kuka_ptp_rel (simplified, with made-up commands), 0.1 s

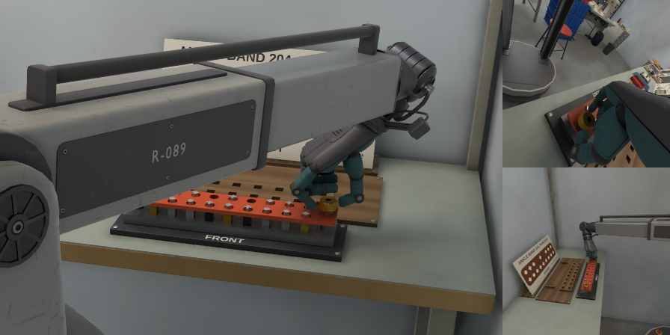R joints 3 83 296 24 -112 -140, 724 19 49, 0 1 -100, -76 65 1, 17, tips 17 23 105, 17 73 105, 7 36 86, -8 31 78, -18 32 70. Torso joints 696. Base. Camera -280 -465 604, 78 48 -41, 53 -84 3

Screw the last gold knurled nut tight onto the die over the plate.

GRIP(12.8)
SET_thumb({thumb_x 1.0, thumb_y 3.0, thumb_z 0.0})
SET_index({index_x 1.1, index_y -3.8, index_z 0.1})
